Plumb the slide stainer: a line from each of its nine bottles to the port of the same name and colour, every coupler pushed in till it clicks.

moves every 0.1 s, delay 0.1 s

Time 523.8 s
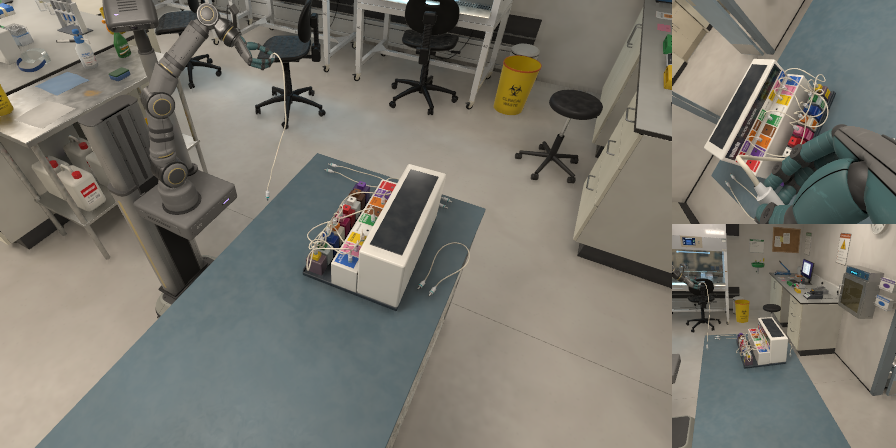C546 R444640569592529525502562421009t514528604i520550605m505549605e352666547

hold
hold
hold
hold
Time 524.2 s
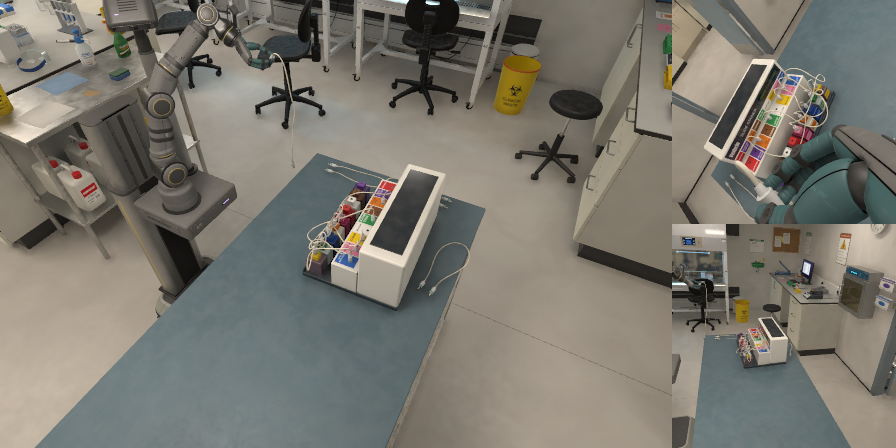C546 R444641569592529525502562421009t514528604i520550605m505549605e352666546

B499501500
B493507500
B482517500
B470529500
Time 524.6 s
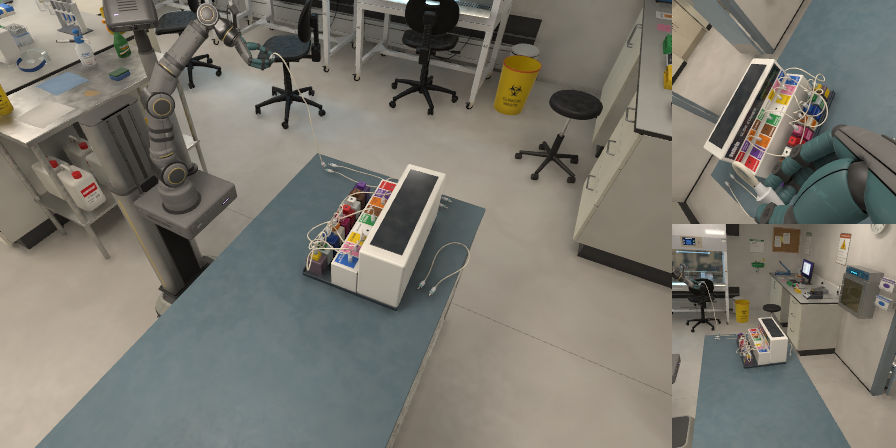C546 R443641570592529525502562422009t514528604i520550605m505549605e351666547

B462538500
B457543500
B455545500
B456543500
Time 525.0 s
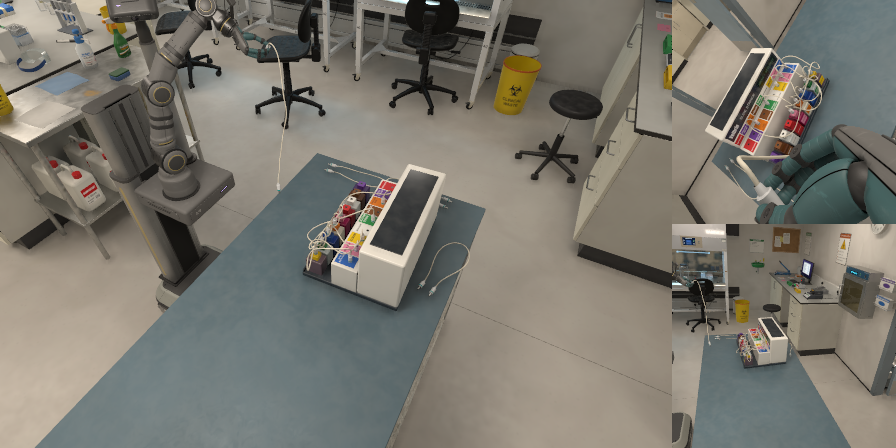C546 R438641588592529525502562421009t514528604i520550605m505549605e346666566

Rt500515495i498493497m500494497 B461539500
B469530500
B479520500
hold
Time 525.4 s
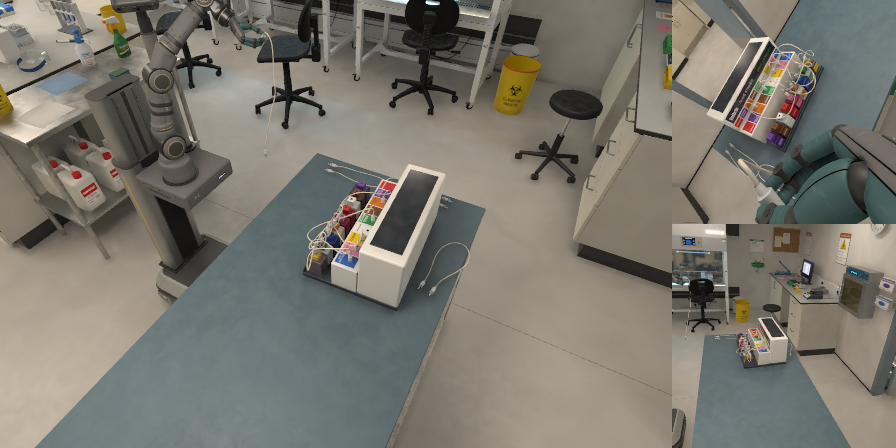C546 R431641612592529525502561421009t513528604i519550605m505549605e340666587

hold
hold
hold
hold
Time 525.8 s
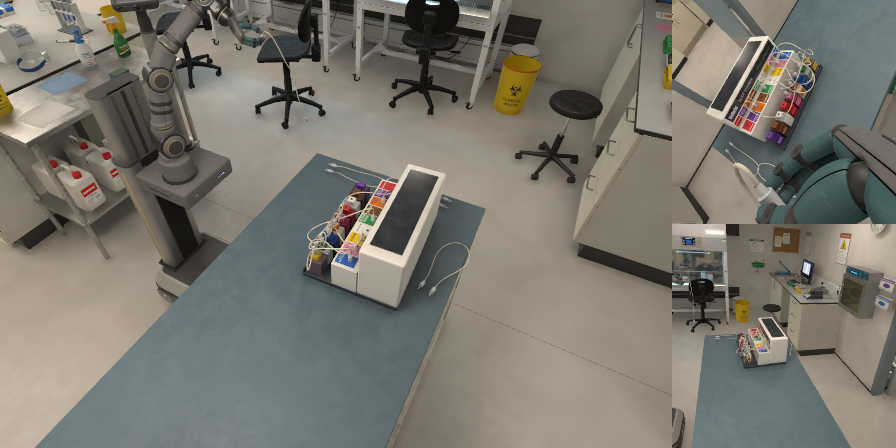C546 R431641612592529525502562421009t513528604i519550605m505549605e339666590

hold
hold
hold
hold
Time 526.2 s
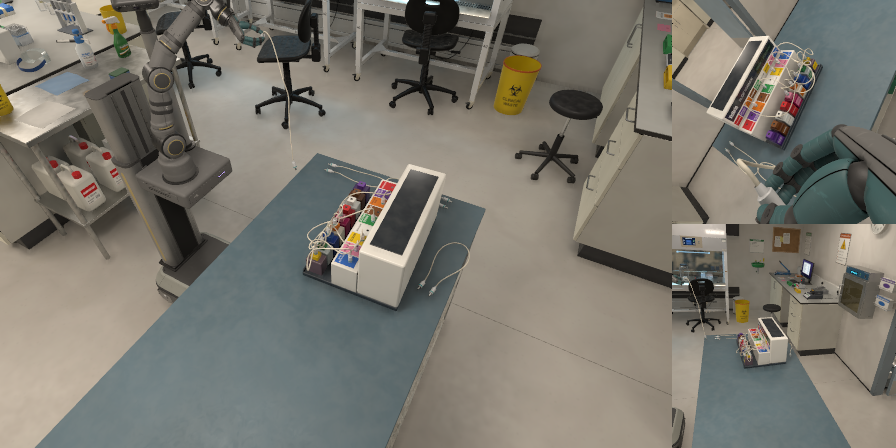C546 R431641613592529525502562421009t513528604i519550605m505549605e339666590

hold
hold
hold
hold
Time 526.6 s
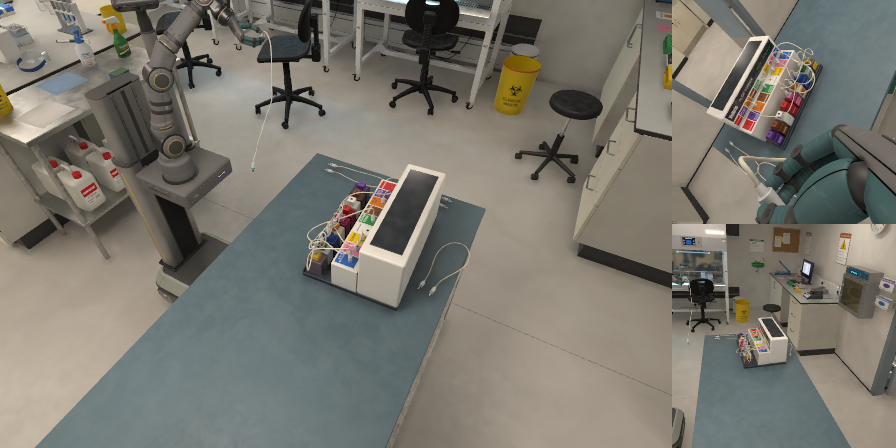C546 R431641613592529525502562421009t513528604i519550605m505549605e339666590

hold
hold
hold
hold
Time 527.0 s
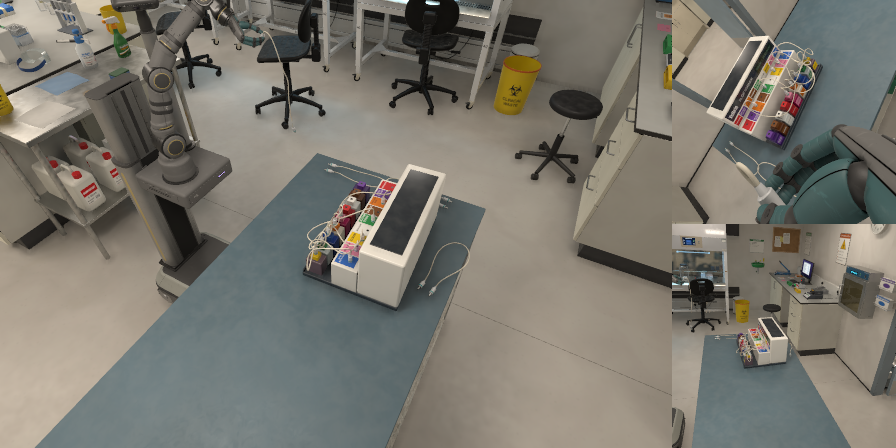C546 R431641613592529525502562421009t513528604i519550605m505549605e339666590

hold
hold
hold
hold
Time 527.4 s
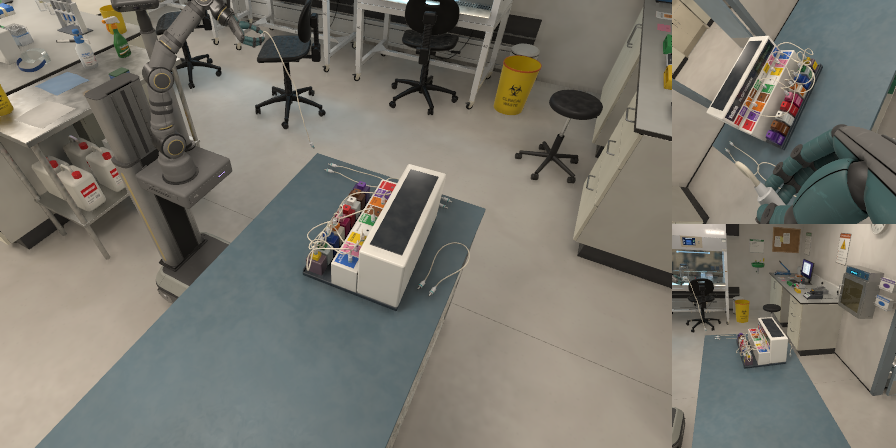C546 R431641613592529525502562421009t513528604i519550605m505549605e339666590

hold
hold
hold
hold
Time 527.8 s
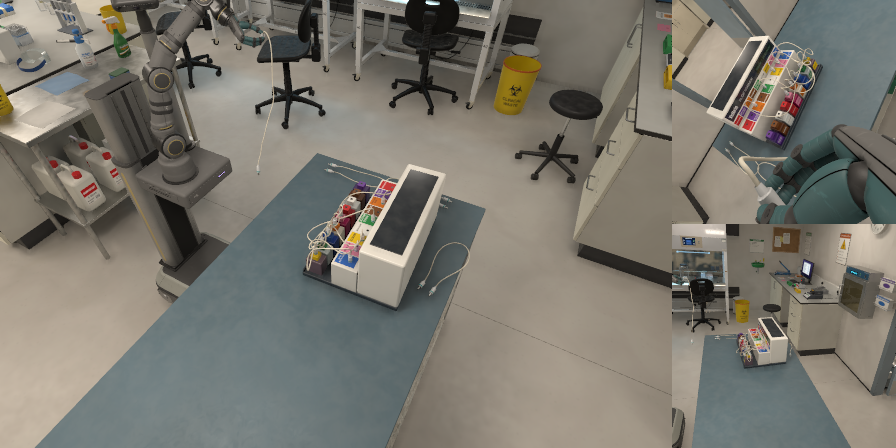C546 R431641613592529525502562421009t513528604i519550605m505549605e339666590

R501506499
R503514499
R505529499
R507544500
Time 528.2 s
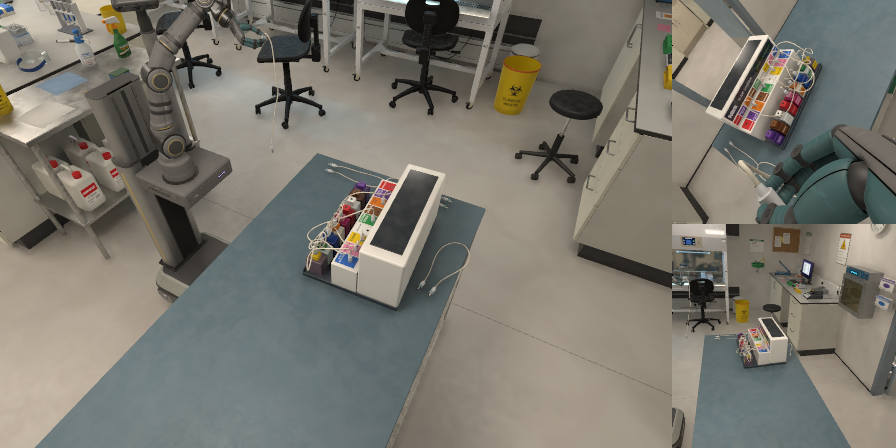C546 R431643613592529525502562421009t513528604i519550605m505549605e338665589

R509558499
R509567498500502501500t500514495i500494498
R505566492500508503500
R498561485501515505500
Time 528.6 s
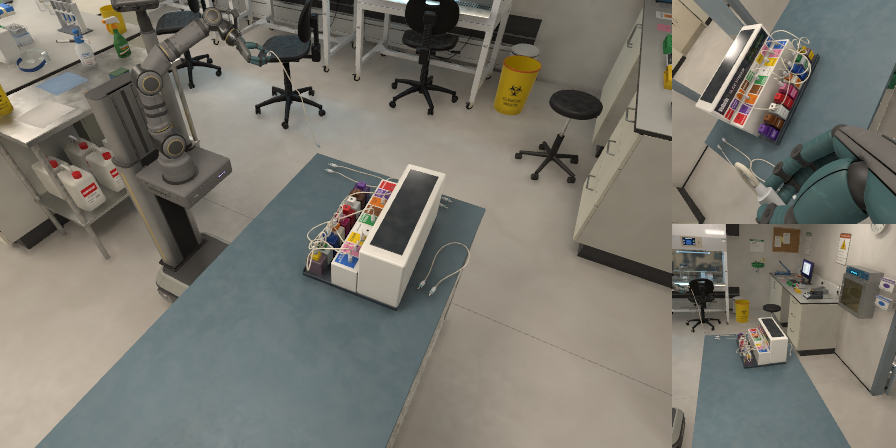C546 R434661613593529524501562421009t513528604i520550605m505549605e332665583

R490550474501523508500
R484541466501530510500
R480535461501535512500
R479532459501537513500
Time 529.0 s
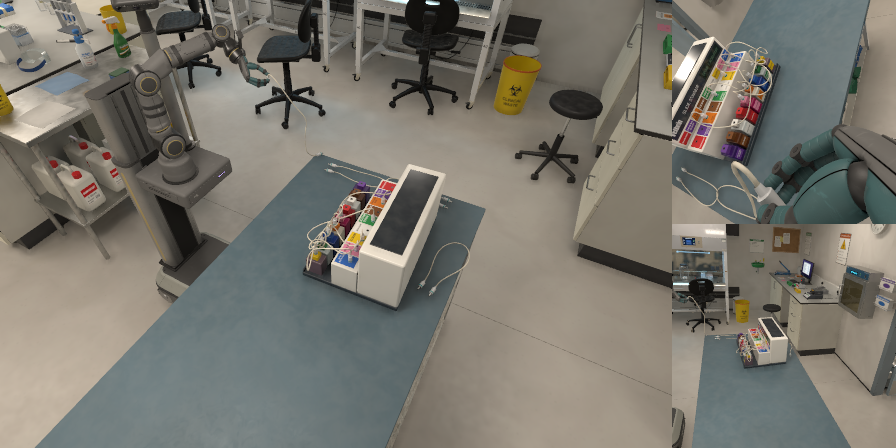C546 R431677604593536501477562425009t513528604i521550605m505549605e330665582

R479532458501538513500
R479531457501538513500
R480531457501538513500
R481531457501537513500
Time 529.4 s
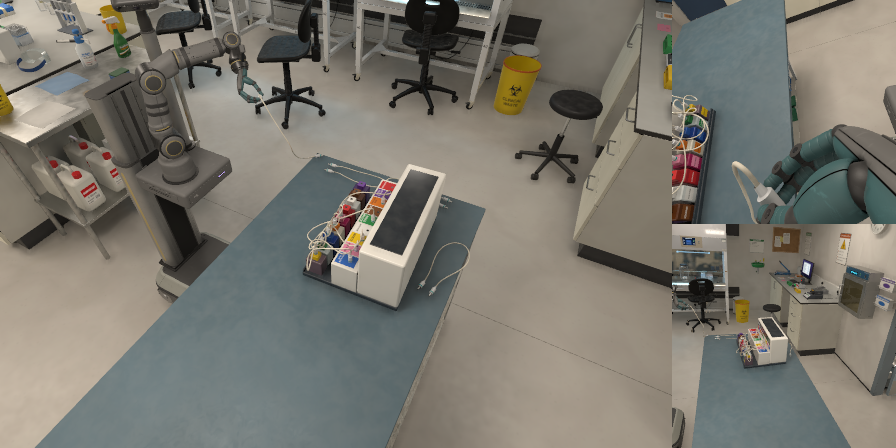C546 R425687592583547469445558440009t513528604i521550605m505549605e334665585

R488532456500533511500
R497532455499527508500
R514533453496517504500
R529534451495507500500
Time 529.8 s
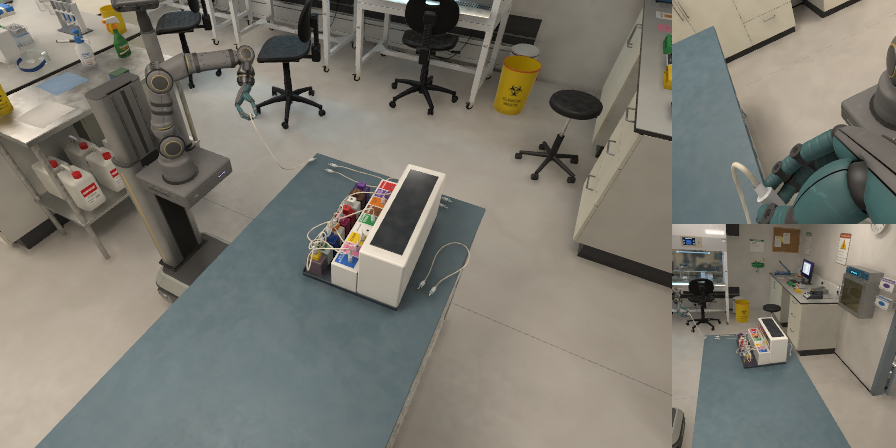C546 R420699576557557440419549468009t513528604i521550605m505549605e340666588

R541534449493499497500
R548534448492494495500
R552534448491491494500
R553534448491489493500e532512507
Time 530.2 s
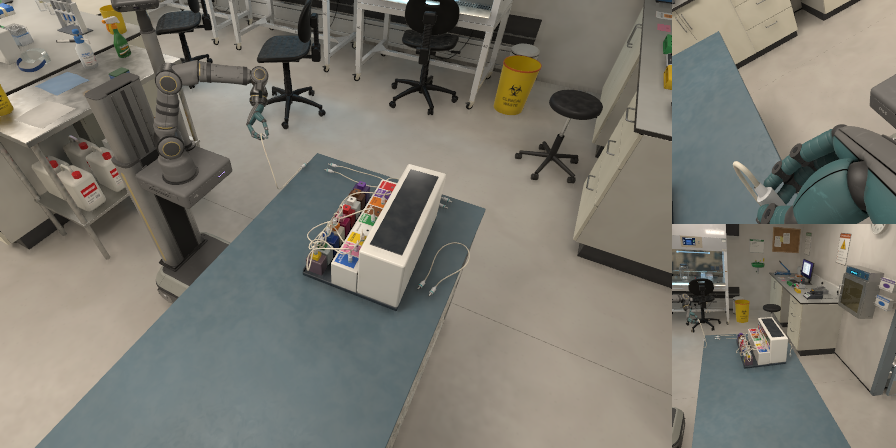C546 R430708562557552436419548467009t513528604i521550605m505549605e349668590

R554534448491489493500
R554534449491489493500t502515495
R554534449491489493500
R554534449491489493500
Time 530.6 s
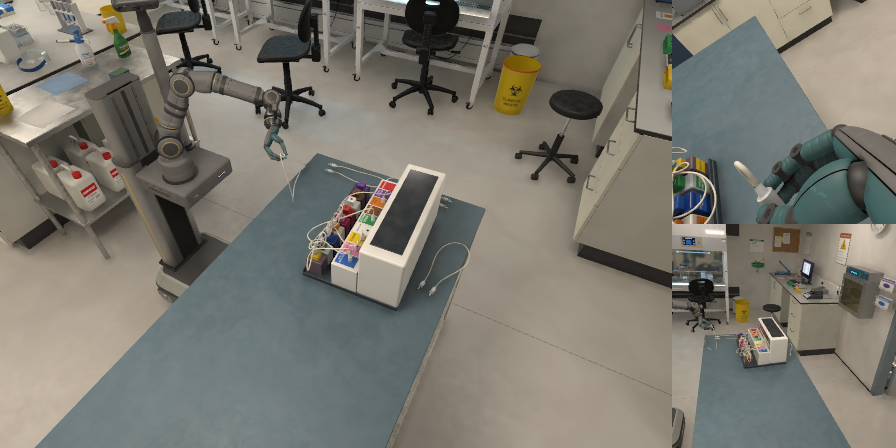C546 R450720543567540438427549453009t513528604i521550605m505549605e360672592

R554533449491488493500
R554532451490488494500
R553527457486485496500
R552522463481483498500
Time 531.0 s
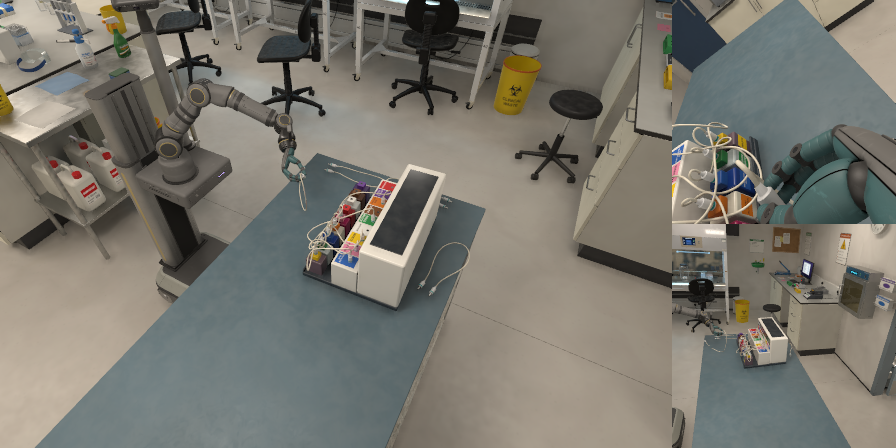C546 R467731527576529442436548440009t513528604i521550605m506549605e374682590

R550514471476480500500
R549509478472478501500e530544505
R549505482469476502500e528548506
R549504485469476503500e527553503
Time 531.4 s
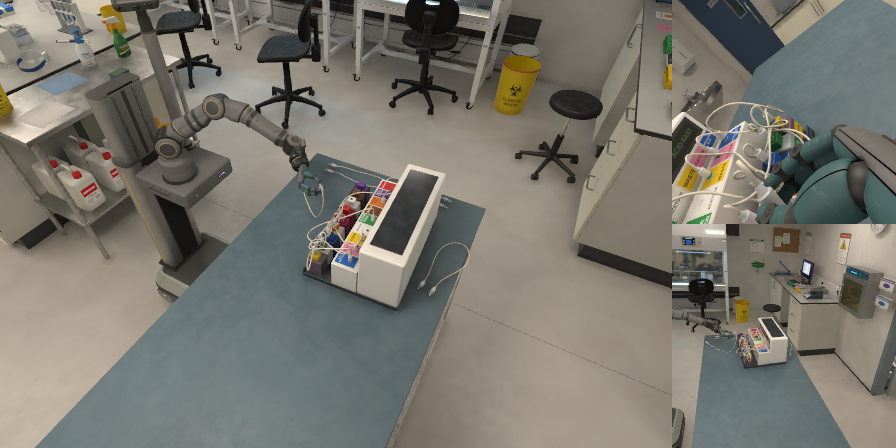C546 R483735518587515453451530418009t513528604i521550605m506549605e385694588

R546505487471478504500
R542508489475481503500
R533513492482486502500
R525517495489490501500
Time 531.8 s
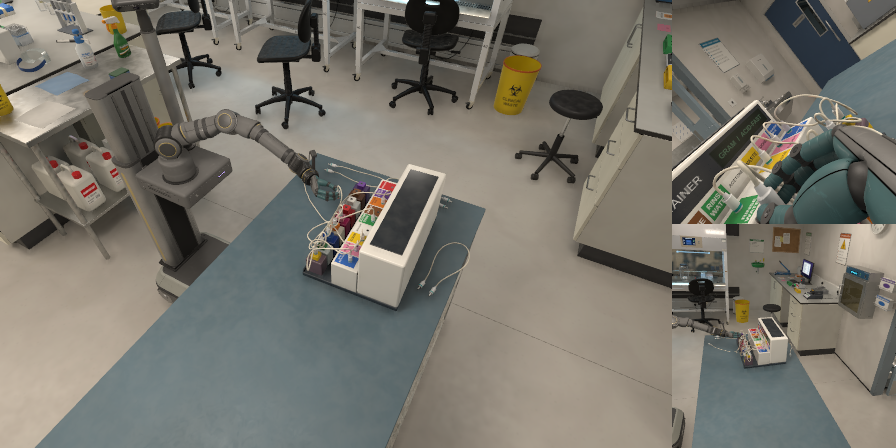C546 R496737514595507469468503405009t513528604i521550605m506549605e393711587

R516516498
R510512499
R505507499499499500500
hold
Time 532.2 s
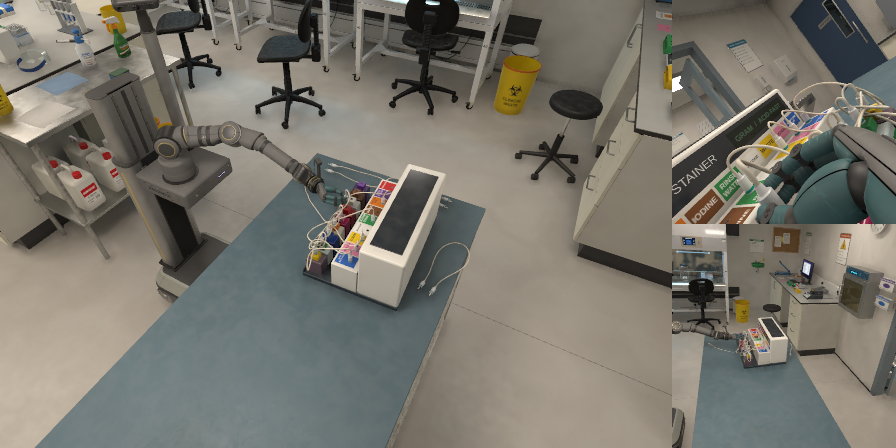C546 R503742513597506476476494403009t513528604i521550605m506549605e396721582

hold
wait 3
R499500500
R499502501
R499505501501500500500
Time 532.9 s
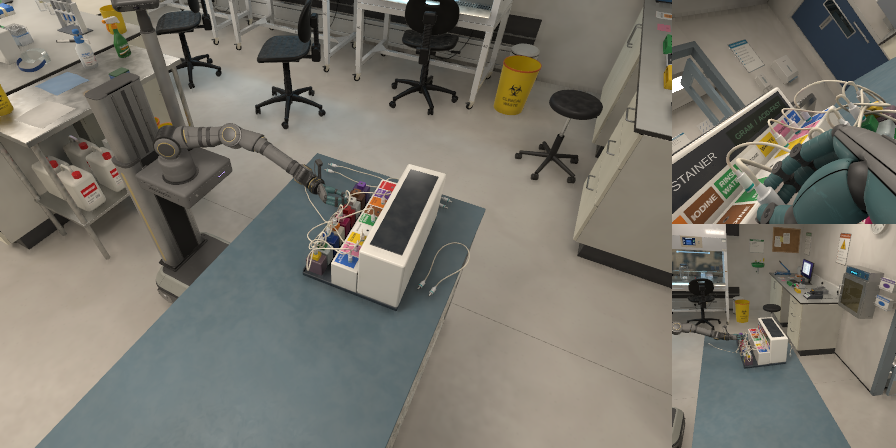C546 R503743513597506476477493403009t513528604i521550605m506549605e396723581

R499506501501500501500
R499507501502500501500
R498507501
R499507501
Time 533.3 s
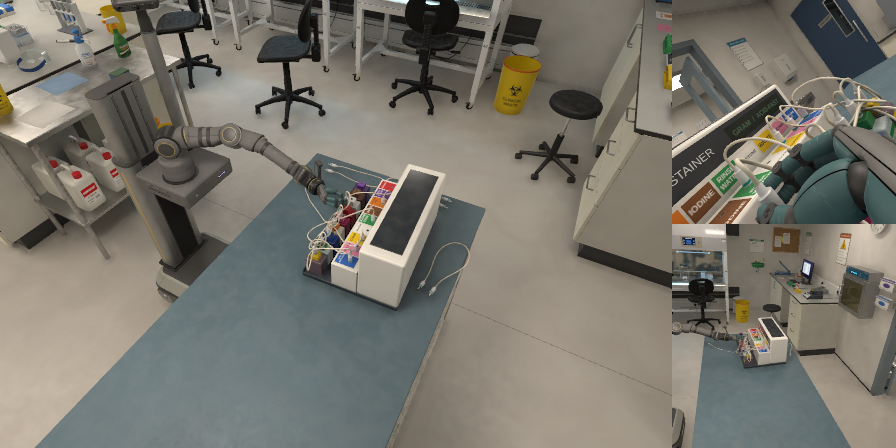C546 R503744513597507476477494403009t513528604i521550605m506549605e396723581

R499508500
R499508499
R499507499
R499506499
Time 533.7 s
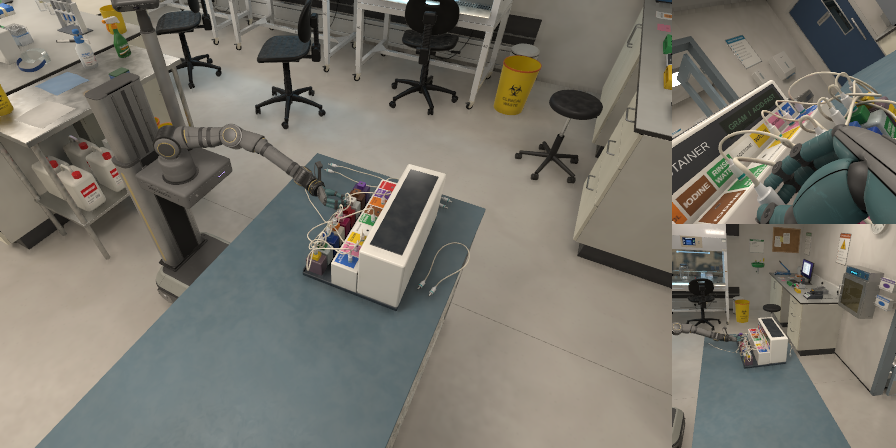C546 R503747514597507476477495403009t513528604i521550605m506549605e396724581

hold
hold
hold
hold
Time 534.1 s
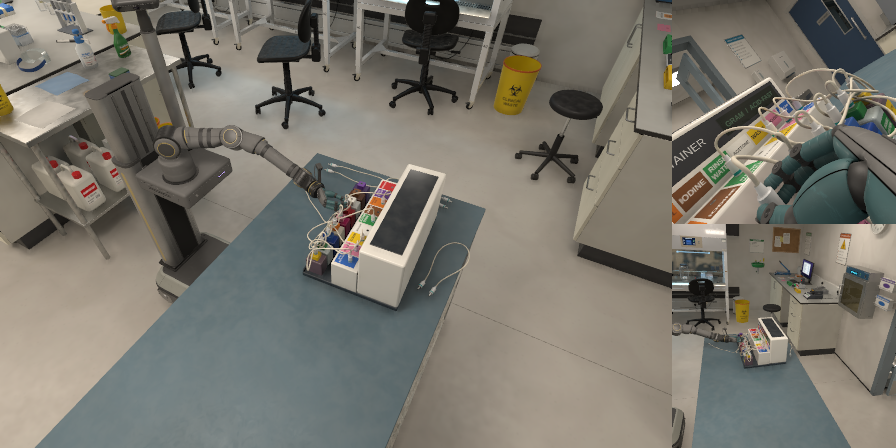C546 R503749514597507476477495403009t513528604i521550605m506549605e396725581

R500503500t503524489i498490496m499488494
R500506500t505536479i496483492m498482489
R500509500t505536478
R499510499t505536478i497481491m498480488
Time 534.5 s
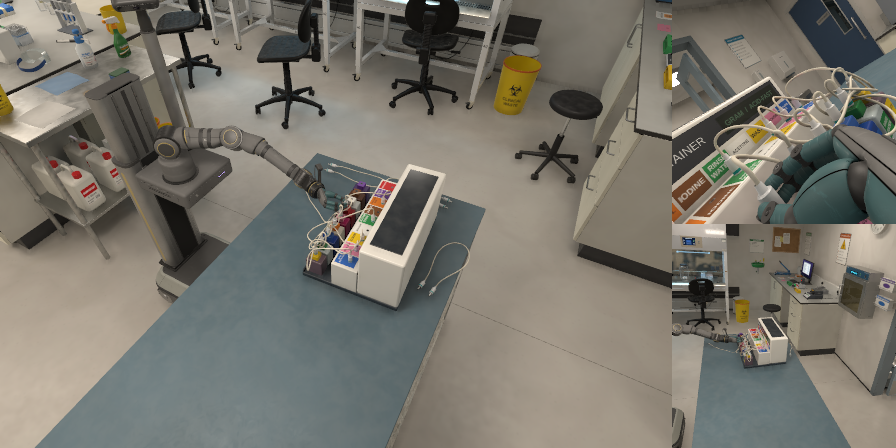C546 R503749514597507476477495403007t514530604i518550605m506549605e396725581

R499513499i499480491
R499515499t504535479
R500518499t503536478i499479490m498481489
R500519499
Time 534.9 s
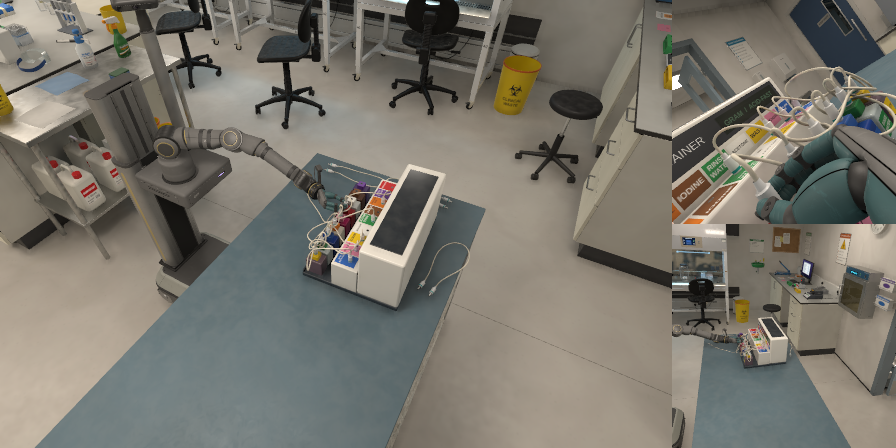C546 R503750514597506476477494403007t516530603i518550605m505549605e396727580

R500518499
hold
hold
hold
R500507499t500533481i495481492m497483491
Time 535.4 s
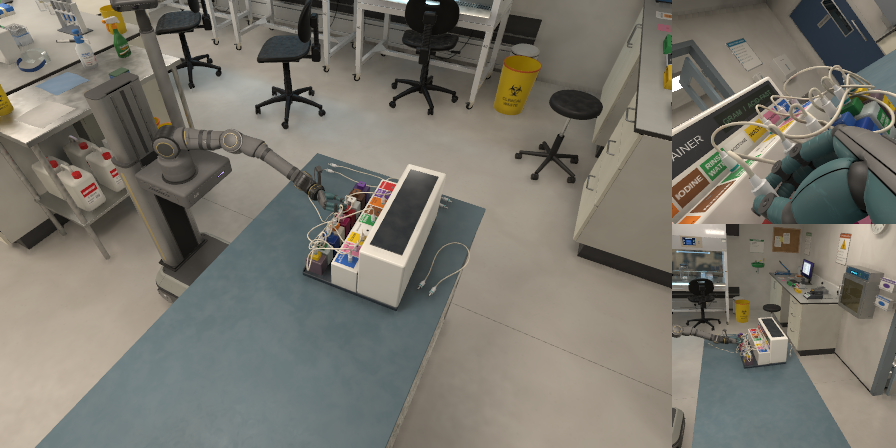C546 R503751514597505476476493403006t519531603i521550605m507549604e396728580

R500499499t496516493i498492497m498494497
R500497500t493495500i498504499m499507500
R500497500t493487501i495511500m499513501
Rt493485501i497512500m499514501
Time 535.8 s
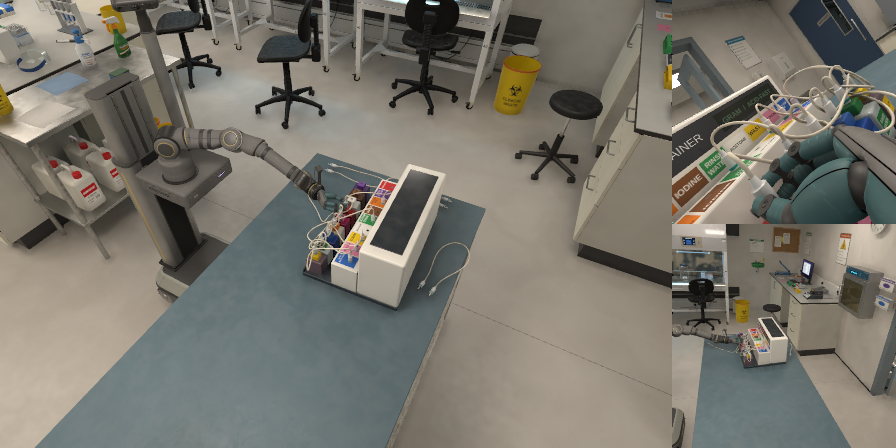C546 R503751514597507476477494403009t518529604i522552605m506550604e396727581

R498498499t497489501m499512501
R494498499t499496500i500503500m499509501
R488497500m499508501
R478496503i500499500e499486529
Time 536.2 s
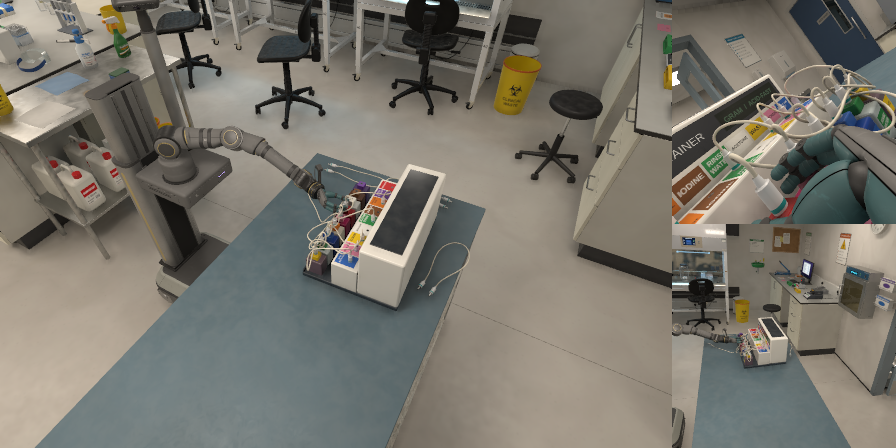C546 R503750514597507477477495403033t512516605i520563605m505561605e396725582

R470495505i500499500
R468495506m500503500
R472495505t500501500m501499500
R481498503m501495500
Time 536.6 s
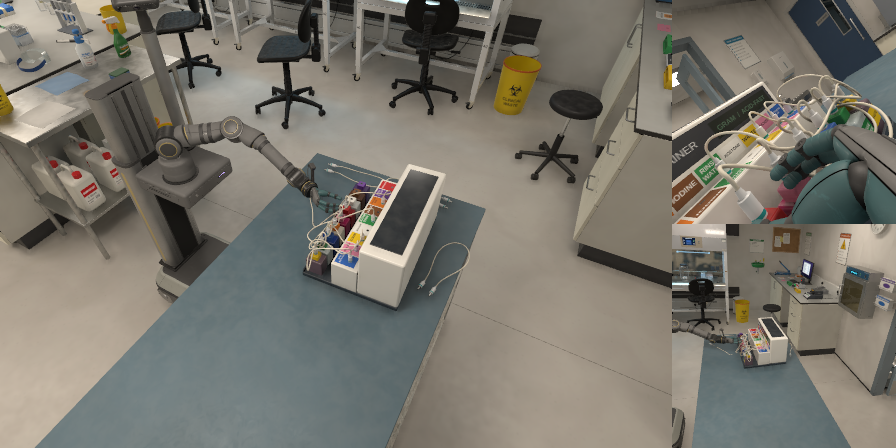C546 R495749516597507477477495403036t512516604i520562605m505567606e395720592

hold
hold
Rm500498500
hold
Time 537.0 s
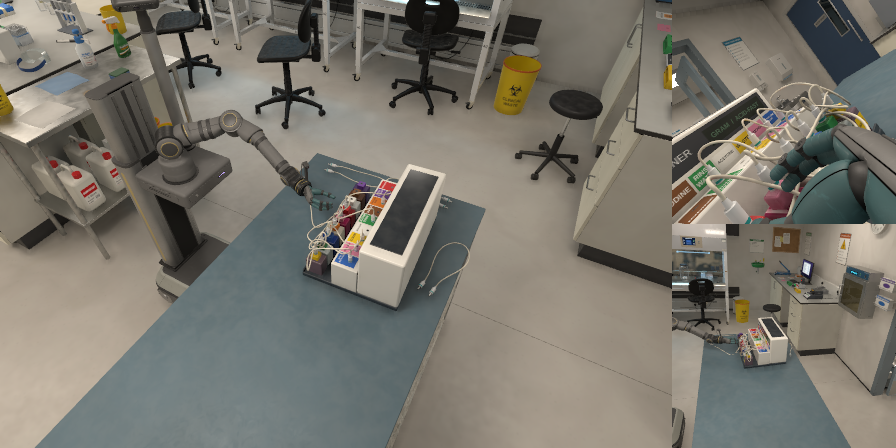C546 R491749517597507477477495403033t512517604i520562605m505563606e394718596

hold
R496494501501500503500t500496500i500504500m500504500
R491487504502501506500
R483476508504501512500
R476469510505501515500
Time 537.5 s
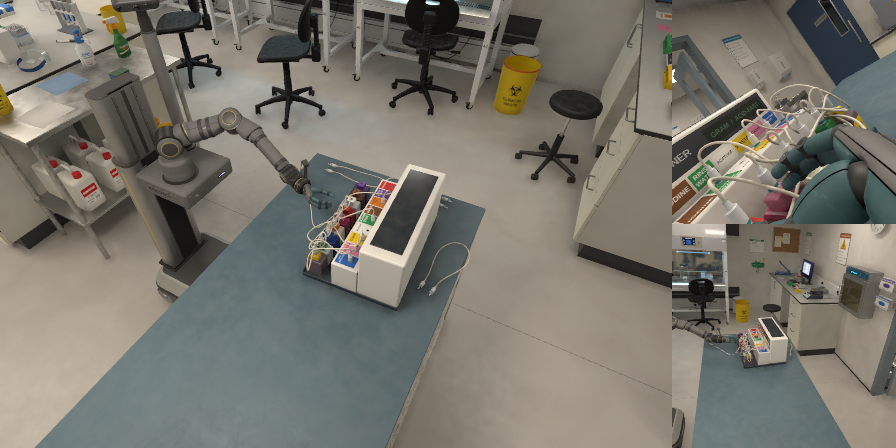C546 R490748517597509476477495403037t512515604i520565605m505564606e393716597

R474467511506501517500
R476470510506500516500
R480475509505500514500
R483478507504500512500
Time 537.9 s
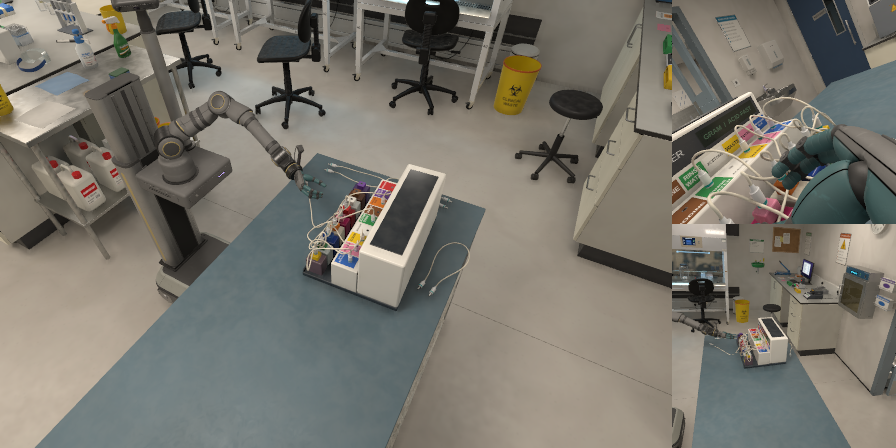C546 R482738521593529476476497403040t512514604i520566605m505566606e386701601

R484480507504500511500
R484480506504500511500
R484479506504500512500
R483478507504500512500
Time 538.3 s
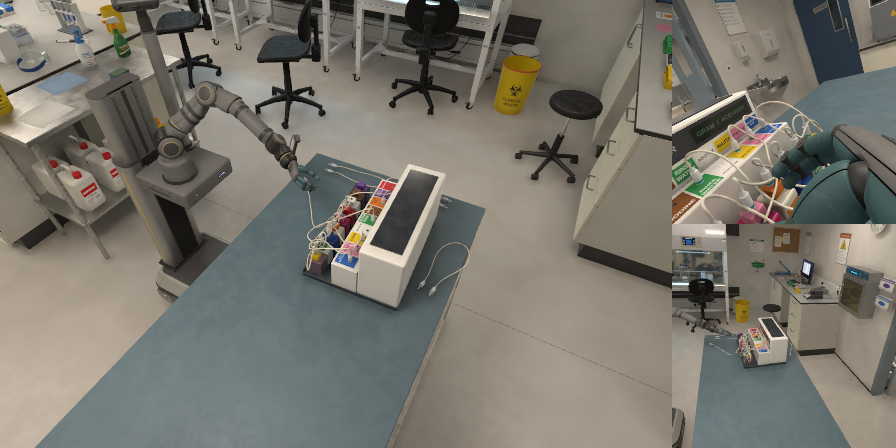C546 R476732524589541478477498403040t512514604i520566605m505566606e379688598

R482475508504501513500
R480474508504501514500
R476472505506503514500
R472471498508506514500
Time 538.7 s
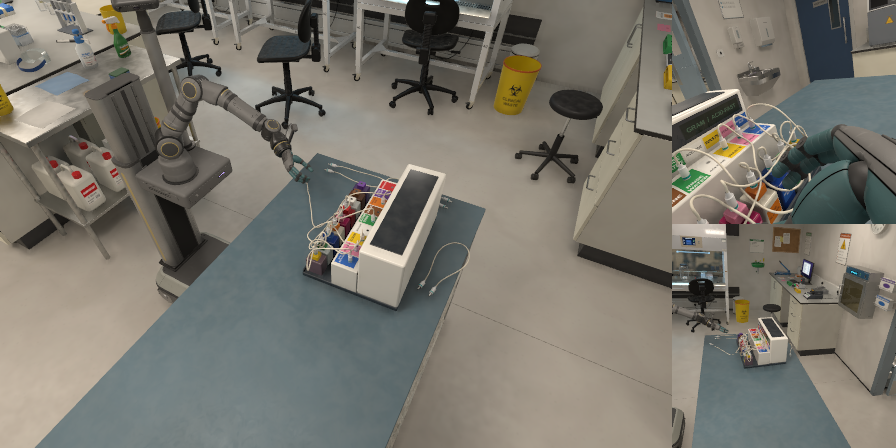C546 R470724526582554479476499403040t512514604i520566605m505566606e369678591

R463470485511512511500
R454471473514519509500
R443472464517526506500
R434472462519530505500
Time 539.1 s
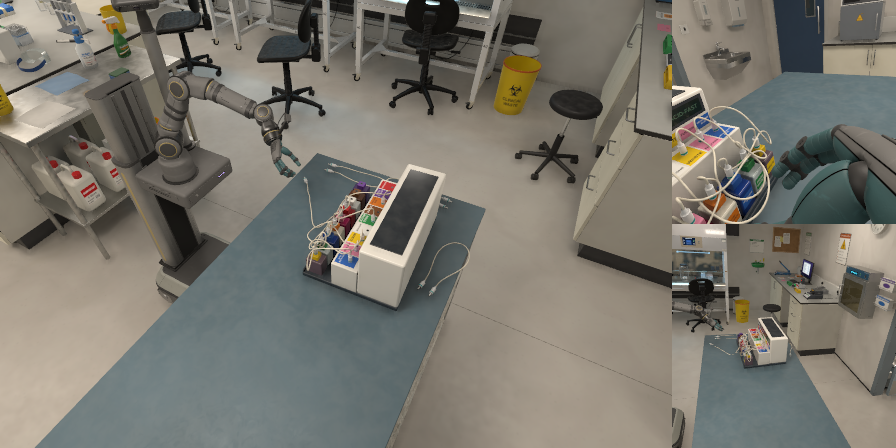C546 R458715521572565475462507408040t512514604i520566605m505566606e361672585

R427472467520531505500
R422471475520531505500
R419470485520530506500
R417470494519528507500
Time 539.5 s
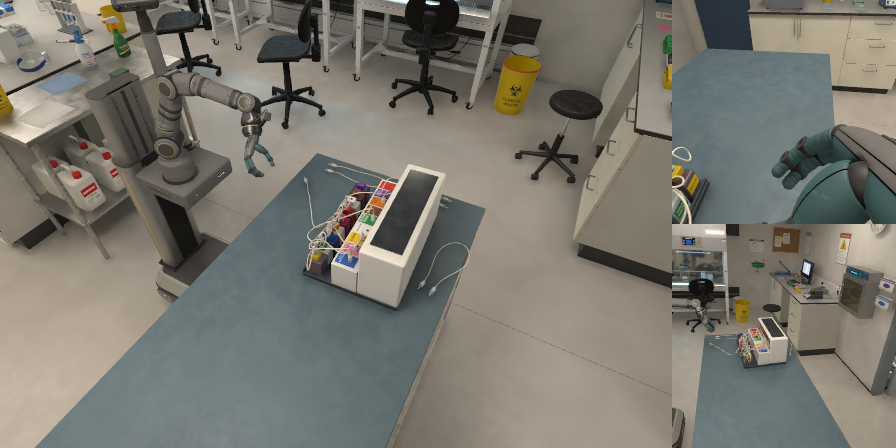C546 R438708512560574469437521425040t512513604i520566605m505566606e354669581

R419471503518526508500
R425473509516523508500
R439478510512518507500
R456484509509513505500
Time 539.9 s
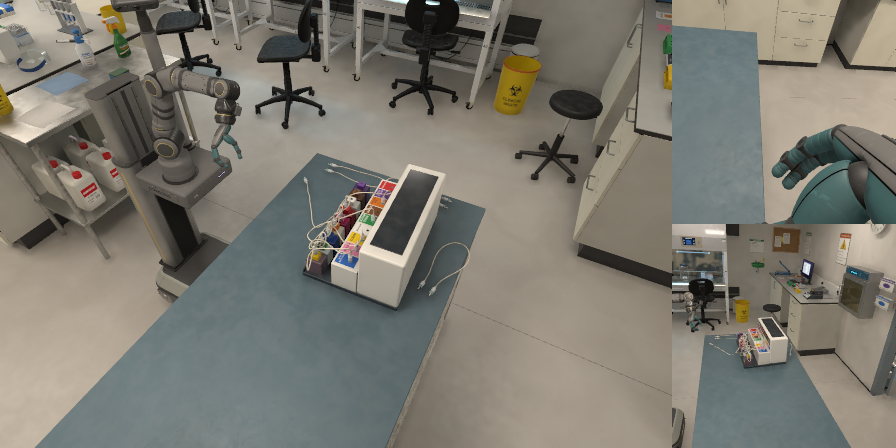C546 R412699512546584470417528452040t512514604i520566605m505566606e344666579

R474491506505508504500
hold
hold
hold
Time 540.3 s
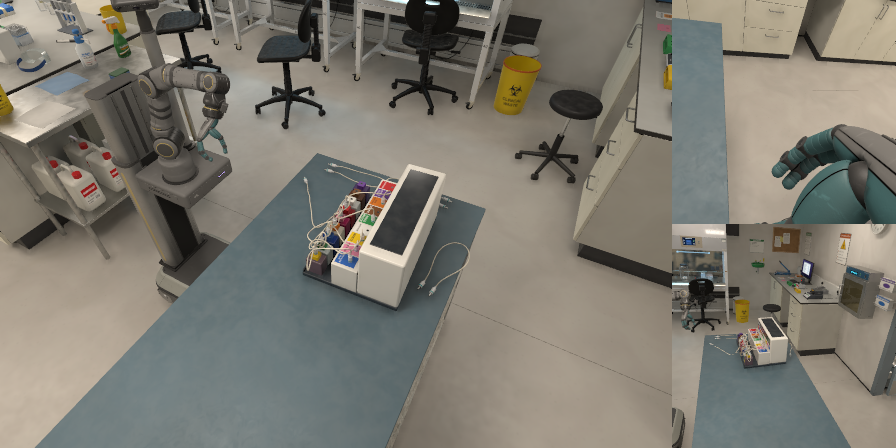C546 R400695515538588472411527464040t512513604i520566605m505566606e340666579

hold
hold
B502505500
B504515500
B507527500
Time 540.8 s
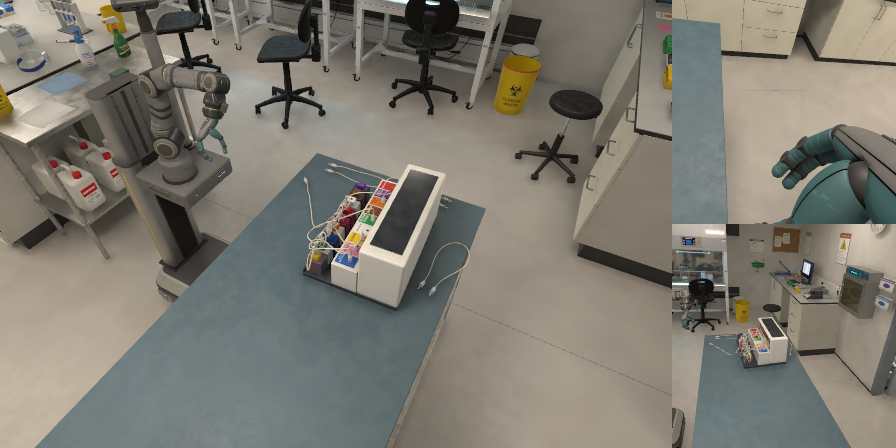C546 R400695515538588472411527464040t512513604i520566605m505566606e340666579

B510537500
B513547500
B516555500
B517562500
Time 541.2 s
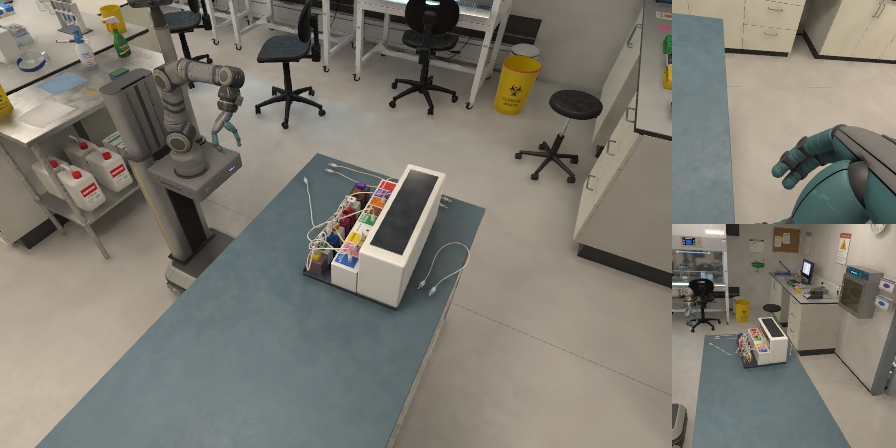C546 R409695525538588472411527464040t512513604i520566605m505566606e350666589

B519567501
B519570501
B520571500
B520570500
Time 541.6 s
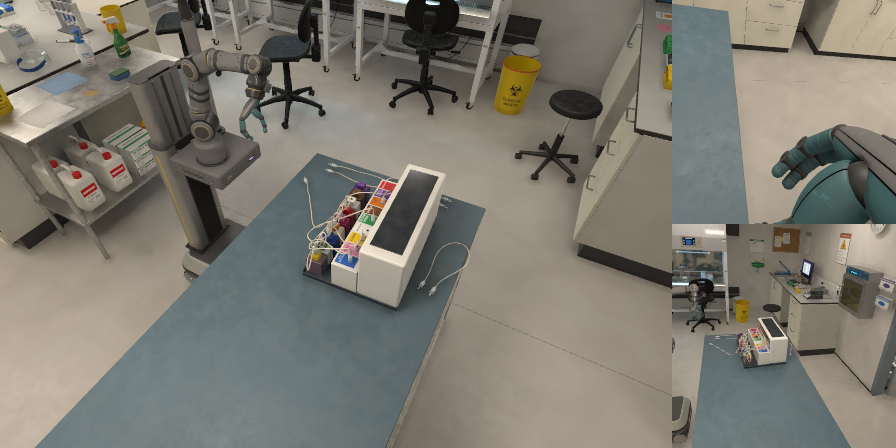C546 R429695544538588472411527464040t512513604i520566605m505566606e369666608

B519568500
B517564500
B516557500
B514549500
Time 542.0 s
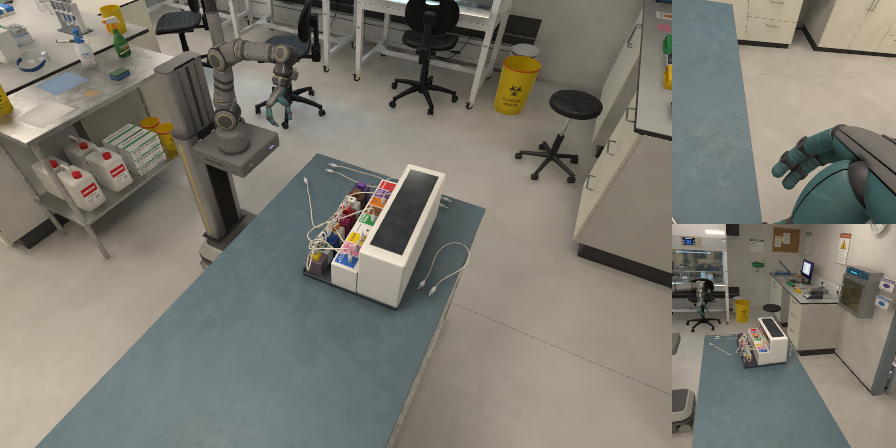C546 R451695566538588472411527464040t512513604i520566605m505566606e389666628

B511539500
B508529500
B505518500
hold
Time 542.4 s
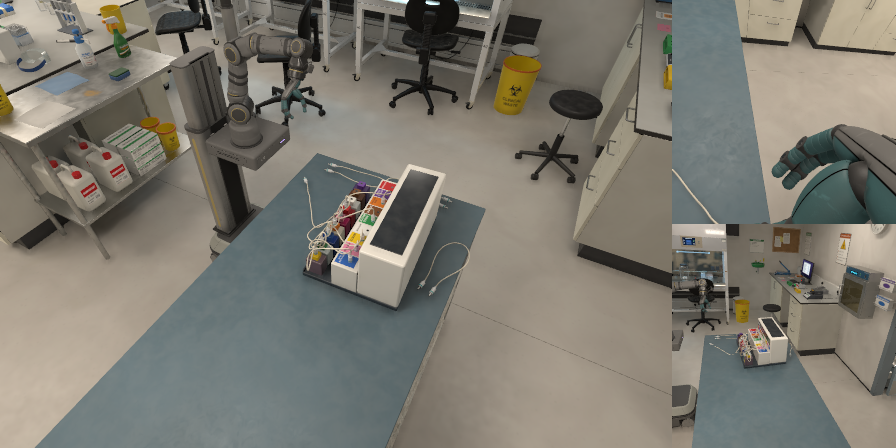C546 R462695577538588472411527464040t512513604i520566605m505566606e401666640

hold
hold
hold
hold
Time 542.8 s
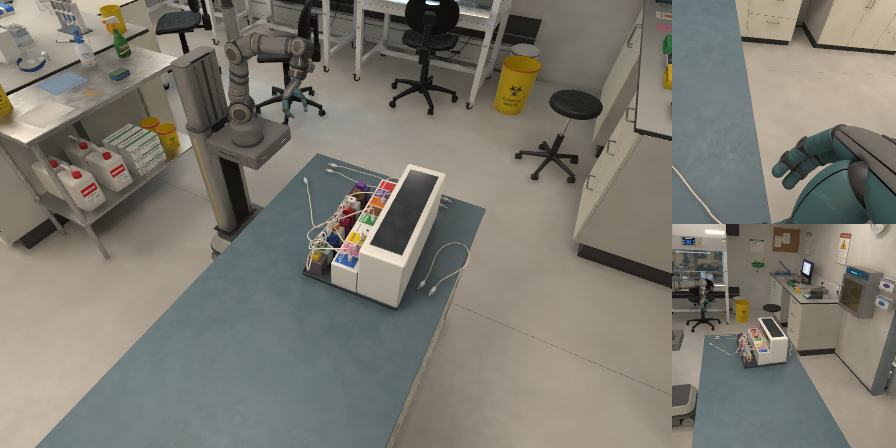C546 R462695577538588472411527464040t512513604i520566605m505566606e402666642

hold
hold
R500510499502500502500
R501523499504500504500
R502545499509500509500
